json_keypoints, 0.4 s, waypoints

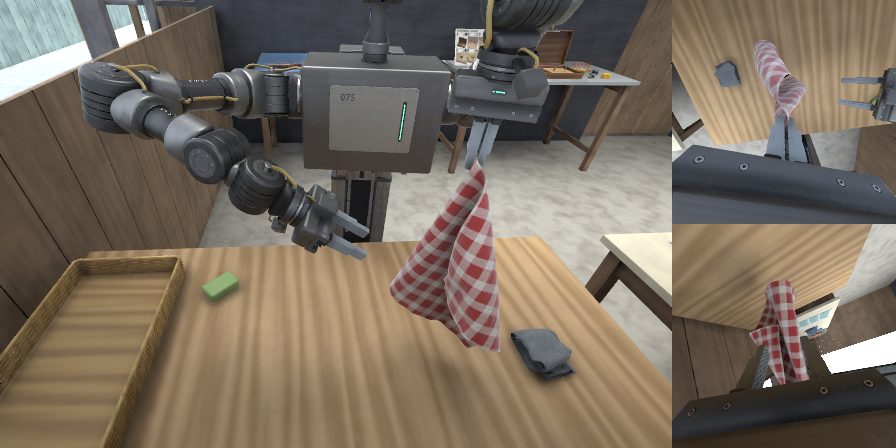R 501 -30 287, 0 85 -53, -99 9 15, 44. L 501 130 457, 0 0 -100, -26 -97 0, 2. Base. Camera 966 -69 683, -79 -1 -61, -4 100 3
{"right": {"points": [500.8, -132.3, 350.0, 532.4, -33.4, 281.9, 469.2, -27.5, 291.2]}, "left": {"points": [500.5, 130.5, 576.9, 497.9, 119.4, 456.9, 503.5, 140.6, 456.8]}, "base": [0.0, 0.0, 0.000]}

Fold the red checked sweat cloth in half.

{"right": {"points": [498.7, -140.5, 349.1, 531.3, -36.9, 288.8, 467.3, -39.3, 284.3]}, "left": {"points": [499.5, 129.8, 577.9, 497.2, 119.4, 457.9, 502.6, 139.2, 457.8]}}
